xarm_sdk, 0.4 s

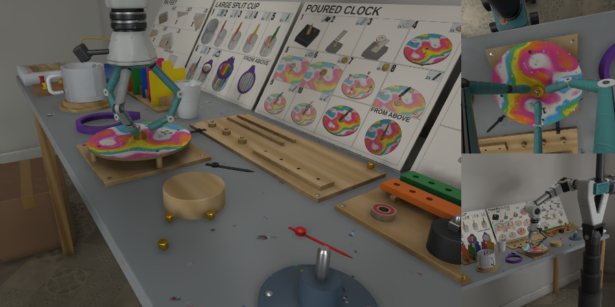R 422 121 25, 0 0 -100, 66 75 0, 30, tips 0 -22 168, 19 11 167, -19 11 167. Camera 178 -519 284, 53 75 -39, 82 -58 0
arm.set_servo_cartesian([422.1, 121.0, 24.8, -179.9, 0.2, 138.7])
arm.set_gripper_position(148)
arm.move_thumb(0.0, -21.9, 167.6)
arm.move_index(18.6, 10.9, 167.5)
arm.move_middle(-18.6, 10.5, 167.5)

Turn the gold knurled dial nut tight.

arm.set_servo_cartesian([421.9, 120.9, 14.7, -179.9, 0.3, 138.7])
arm.set_gripper_position(149)
arm.move_thumb(0.0, -22.0, 167.7)
arm.move_index(18.8, 11.1, 167.6)
arm.move_middle(-18.9, 10.6, 167.6)
